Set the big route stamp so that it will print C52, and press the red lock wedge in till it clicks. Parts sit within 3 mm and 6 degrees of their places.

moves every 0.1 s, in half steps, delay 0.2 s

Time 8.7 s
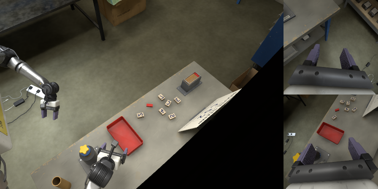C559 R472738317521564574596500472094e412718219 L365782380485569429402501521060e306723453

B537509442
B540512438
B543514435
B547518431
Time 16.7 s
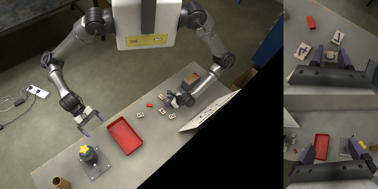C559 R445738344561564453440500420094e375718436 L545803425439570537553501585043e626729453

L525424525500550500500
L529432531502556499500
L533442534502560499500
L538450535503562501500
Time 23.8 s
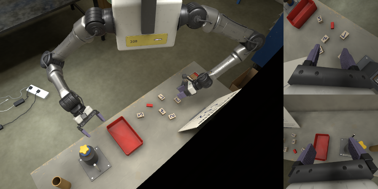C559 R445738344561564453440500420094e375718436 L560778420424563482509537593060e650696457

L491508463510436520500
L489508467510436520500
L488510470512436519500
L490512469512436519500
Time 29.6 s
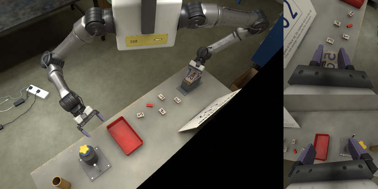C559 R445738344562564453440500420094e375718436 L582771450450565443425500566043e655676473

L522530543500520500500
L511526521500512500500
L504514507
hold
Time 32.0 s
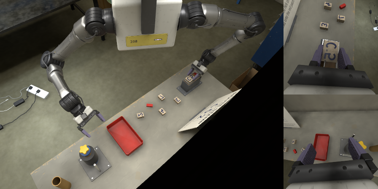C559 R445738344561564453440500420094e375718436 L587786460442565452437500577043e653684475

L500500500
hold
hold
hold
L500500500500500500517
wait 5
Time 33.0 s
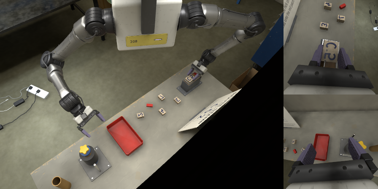C559 R445738344561564453440500420094e375718436 L587786460442565452437500577052e653684475

L497496499
L489482493
L473470484
L450464465500492500500
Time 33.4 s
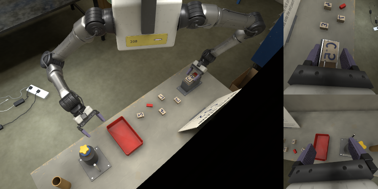C559 R445738344561564453440500420094e375718436 L586784460442565452437500577060e653683474

L428466448498482501500
L410474436499474503500
L404482430499470503500
L403490428498468501500
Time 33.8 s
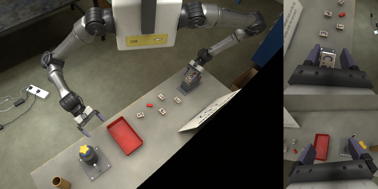C559 R445738344561564453440500420094e375718436 L572778449447565445428500569060e652687475

L406496429498466501500
L406500429498464501500e434616501
L407504431500462500500
L407506431500460500500
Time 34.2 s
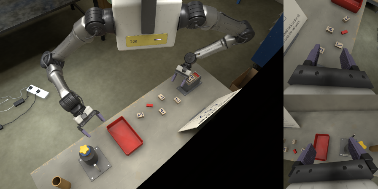C559 R445738345561564453440500420094e375718436 L552776434462564433413500549060e641709477

L408510432498460501500
L408514432498460501500
L408516432498462501500
L409522434498462501500
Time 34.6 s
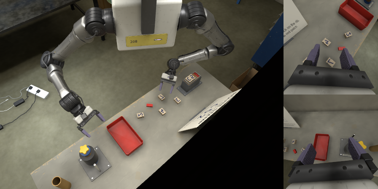C559 R445738344561564453440500420094e375718436 L532778419483563424402500522060e617734477

L410528436497462499500
L410534436499464498500
L414542438500468500500
L429548447498474501500
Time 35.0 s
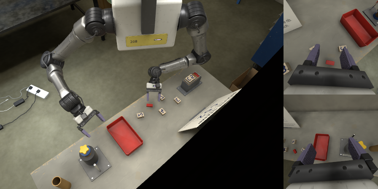C559 R445738345561564453440500420094e375718436 L512785404505562422400500494060e585749474

L445554461498480501500
L467552478500486500500
L484544489500492500500
L496524498501496502500
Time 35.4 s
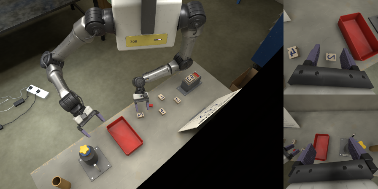C559 R445738344561564453440500420094e375718436 L500794396517561423402500479060e564752467

L500508500
hold
hold
L501512502
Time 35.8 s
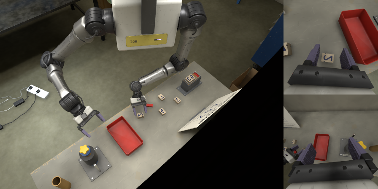C559 R445738344561564453440500420094e375718436 L499799395519562424403499476060e562752467

L502526503
L501534502
L501536502
L503532501
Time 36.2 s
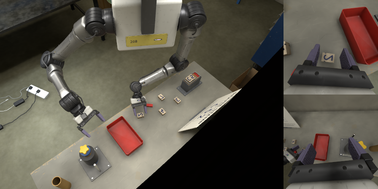C559 R445738344561564453440500420094e375718436 L500802395519562424403499476060e561752466

L503524501
L500516500
L499508498
L500504500
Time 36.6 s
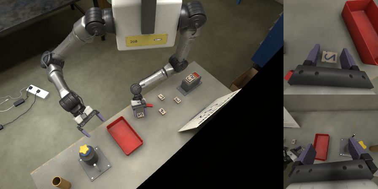C559 R445738344561564453440500420094e375718436 L500808395519562424403499476060e560752465

hold
hold
hold
L500500500500500500473
hold
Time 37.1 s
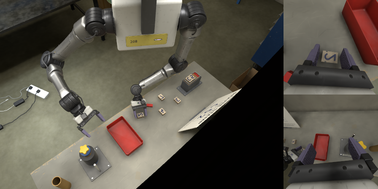C559 R445738344561564453440500420094e375718436 L500809395519562424403499476060e560752465

hold
hold
hold
hold
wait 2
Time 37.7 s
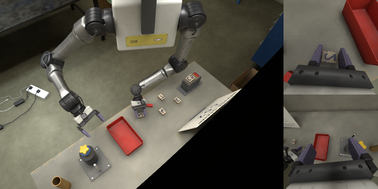C559 R445738344561564453440500420094e375718436 L500809395519562424403499476043e560752465

L500496500
L501476502e512500500
L508454505
L523432514499506498500
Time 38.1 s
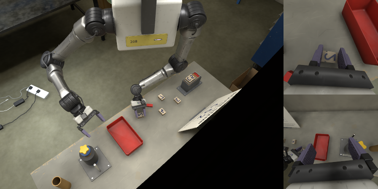C559 R445738344561564453440500420094e375718436 L500806396519562424403499476043e561752465

L537418526499512498500
L556418541500518500500
L569424551500522500500
L581434558497528499500
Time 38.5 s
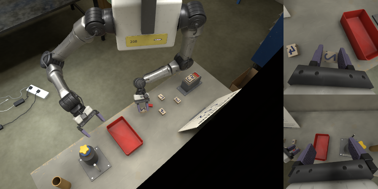C559 R445738344561564453440500420094e375718436 L509789402511562422401499486043e575751471

L586446562497532499500
L590456564499532498500
L590462564500534500500
L591468566500536500500
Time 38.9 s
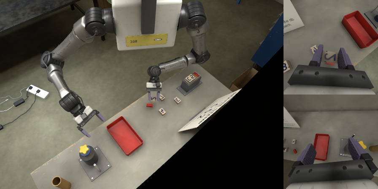C559 R445738345562564453440500420094e375718436 L527778416493562422400500509043e604742478

L593474569500536500500
L593480569500536500500
L593484569500536500500
L593488569500536500500
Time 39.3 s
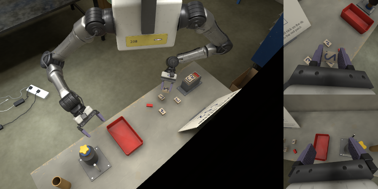C559 R445738345562564453440500420094e375718436 L547772430472562426406500535043e632719480

L594490571500536500500
L594494571500534500500
L596498570500534500500
L597504572500532500500
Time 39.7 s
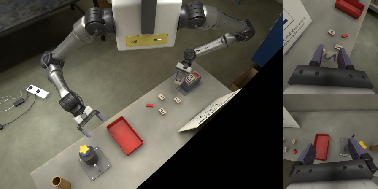C559 R445738344562564453440500420094e375718436 L565770444456562435417500556043e649692478

L594510571500530500500
L585514565498524501500
L572518554500520500500
L552526538500514500500
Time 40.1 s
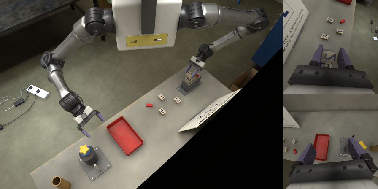C559 R445738344561564453440500420094e375718436 L585772459443561445431500572043e655675474

L534528524500510500500
L515518512
hold
hold
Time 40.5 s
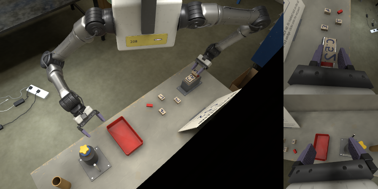C559 R445738344561564453440500420094e375718436 L593777465439561450437500578043e655675474

L499500498
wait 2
L500508500
L499518498
L496524498
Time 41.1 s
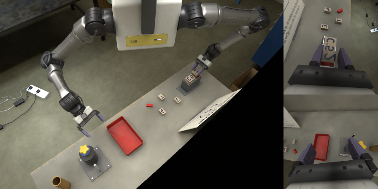C559 R445738344561564453440500420094e375718436 L593778465439562450437500577043e655676475

L497524499
L500524500
L500522500
L500518500
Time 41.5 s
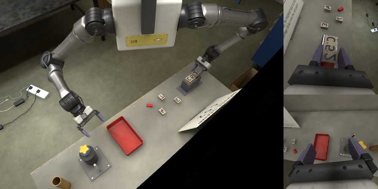C559 R445738344561564453440500420094e375718436 L593783465439561450437500577043e653680476

L500514500
L498510501
L498506501
hold
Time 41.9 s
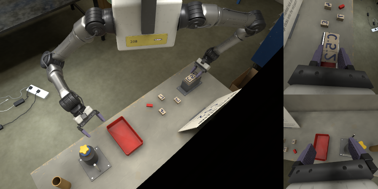C559 R445738344561564453440500420094e375718436 L593786465439561450437500577043e653683476

hold
L498500501
hold
hold
hold
L500500500
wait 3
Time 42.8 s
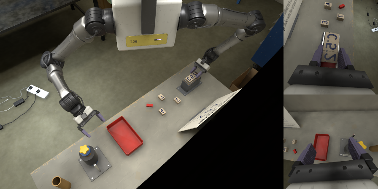C559 R445738344561564453440500420094e375718436 L593786465439562450437500577043e653683476

L500500500500500500515
hold
hold
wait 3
L497496499
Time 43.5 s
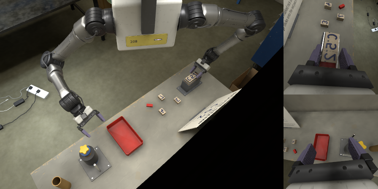C559 R445738344561564453440500420094e375718436 L593786465439562450437500577058e653683476

L493480497
L485462491502498499500
L464452476506494494500
L442452460508488490500
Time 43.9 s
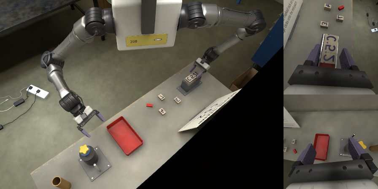C559 R445738344561564453440500420094e375718436 L590780463440563450436500577058e654680476

L433466452509484488500
L430478452510484486500
L429486455513484487500
L432492455516482488500
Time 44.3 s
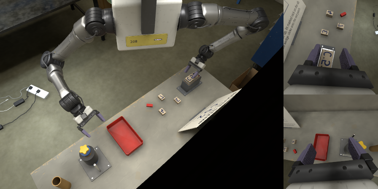C559 R445738344561564453440500420094e375718436 L576773453452571449428501569058e654679476

L434498454518480487500
L426504449518478484500
L417510446523476483500
L412516446527474483500
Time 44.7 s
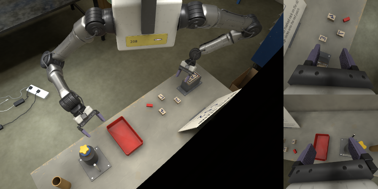C559 R445738344561564453440500420094e375718436 L560773442468582453418501557058e648695477

L412518446530474484500e408644463
L412524446529474486500
L414530445529474486500
L415536447529474486500
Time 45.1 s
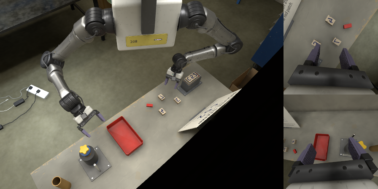C559 R445738344561564453440500420094e375719436 L541778431485593467408499540058e630725470

L413540448529474489500
L417550450526474493500
L424560453525476494500
L439568463523480495500e406536474
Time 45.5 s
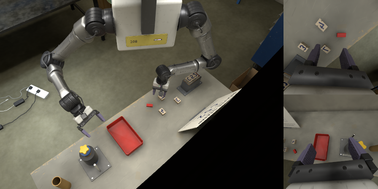C559 R445738344561564453440500420094e375719436 L525786421496599483403500524058e603744459

L454570472520484497500
L473562486513488499500
L489550493509492499500
L496532498
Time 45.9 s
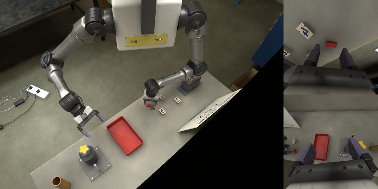C559 R445738344561564453440500420094e375719436 L515801414500600498401500512058e587750454

hold
hold
hold
L503512501
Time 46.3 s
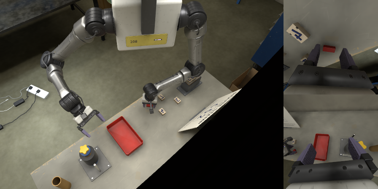C559 R445738344561564453440500420094e375718436 L514805414500600500401500510058e585750454

L503526501
L503534501
L501534502
L500530500
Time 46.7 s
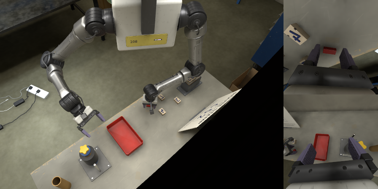C559 R445738344561564453440500420094e375719436 L515809414500600500401500510058e585750454

L500524500
L500516500
L500510500
hold
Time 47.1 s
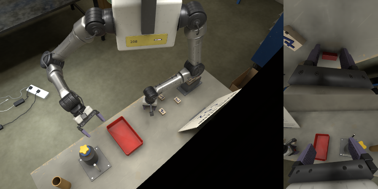C559 R445738344561564453440500420094e375718436 L515815414500600500401500510058e584750454

hold
hold
L500500500500500500475
hold
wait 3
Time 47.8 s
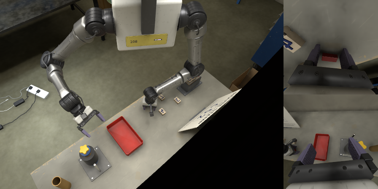C559 R445738344561564453440500420094e375718436 L515815414500600499401500510055e584750454

hold
hold
hold
L501488502
L504466502
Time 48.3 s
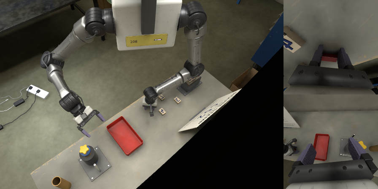C559 R445738344561564453440500420094e375718436 L515815414500600499401500510043e584750454

L512442509496502500500e524494516
L528422515488506500500e544488525
L545416526478510502500
L561418533467516504500
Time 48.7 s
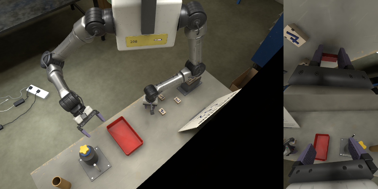C559 R445738344561564453440500420094e375718436 L517804416499600495401500512043e590749457

L570428541462520507500
L578438546459520509500
L579448547458522512500
L580456549456524513500
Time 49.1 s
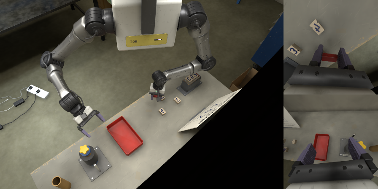C559 R445738344562564453440500420094e375718436 L529789423493596473403500523043e612739466

L580462549454524517500
L580464549455524519500
L576468549458522519500e579382552
L566476546462520519500e557398542
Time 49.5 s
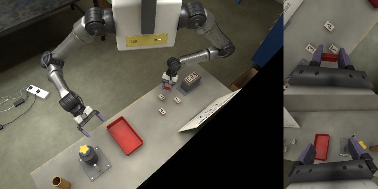C559 R445738345562564453440500420094e375718436 L549779435475579444409500541043e636716478

L560482543467520518500
L558486540468520517500
L558486540471518518500e530444484
L560488543472518520500e526458470
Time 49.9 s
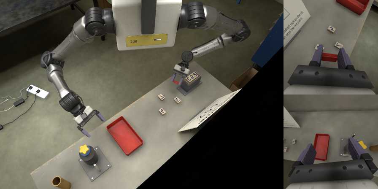C559 R445738345561564453440500420094e375718436 L561775443459560432415500552043e646697483

L569488547468520525500e520466476
L579488555466522528500e512476485
L586490562467522530500
L586496562469522529500
